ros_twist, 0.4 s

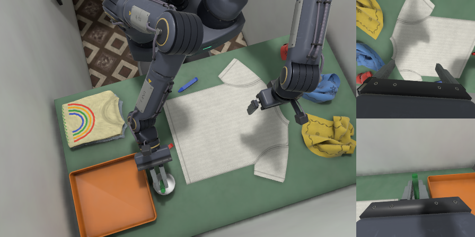R 633 -249 113, 93 1 -38, 1 -100 0, 15. L 496 144 193, 0 0 -100, 0 -100 0, 110. Base. Camera 653 -196 984, -24 7 -97, 29 96 0

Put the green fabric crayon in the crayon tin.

right_twist: {linear: {x: 0.004, y: -0.005, z: -0.049}, angular: {x: 0.00, y: 0.00, z: 0.00}}
right_gripper: {position: 0.010}
left_twist: {linear: {x: 0.000, y: 0.000, z: 0.000}, angular: {x: 0.00, y: 0.00, z: 0.00}}
left_gripper: {position: 0.110}
cmd_vel: {linear: {x: 0.000, y: 0.000}, angular: {z: 0.000}}
